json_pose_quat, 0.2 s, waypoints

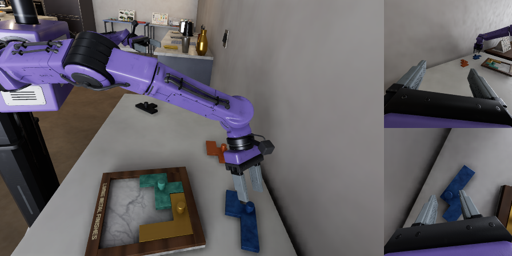R 654 -549 80, 18 -46 -87, -93 -37 0, 50. L 474 267 288, 63 -78 -7, -78 -61 -15, 94. Base. Camera 373 -857 482, 27 82 -51, 96 -26 9
{"right": {"position": [0.654, -0.549, 0.080], "rotation": [0.145, 0.800, -0.542, 0.212], "gripper": 0.050}, "left": {"position": [0.474, 0.267, 0.288], "rotation": [0.247, 0.634, -0.364, 0.636], "gripper": 0.094}, "base": [0.000, 0.000, 0.000]}

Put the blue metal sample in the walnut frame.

{"right": {"position": [0.657, -0.555, 0.059], "rotation": [0.146, 0.799, -0.541, 0.218]}}
